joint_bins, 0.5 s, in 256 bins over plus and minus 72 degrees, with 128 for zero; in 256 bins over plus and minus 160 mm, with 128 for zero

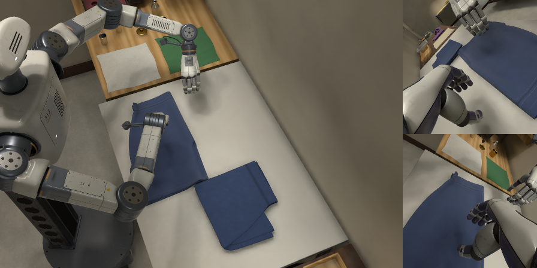R joints 65 6 -94 91 72 -51 -12, 393 162 128, 1 -6 -100, -10 99 -6, 55, tips 15 12 125, 21 82 125, 4 82 126, -13 83 122, -27 85 109. L joints 49 64 -66 67 125 -73 -98, 497 415 126, 0 -10 -99, -10 99 -10, 55, tips 15 -12 124, 21 -82 126, 4 -81 125, -12 -82 122, -28 -85 109. Torso joints 815. Base. Camera 635 -788 1559, -4 56 -83, 100 5 -1

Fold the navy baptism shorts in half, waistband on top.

128 128 128 128 128 128 128 144 128 128 128 128 128 128 128 128 128 128 128 128 128 128 128 128 128 128 128 128 128 128 145 128 128 128 128 128 128 128 128 128 128 128 128 128 128 128 128 128 128 144
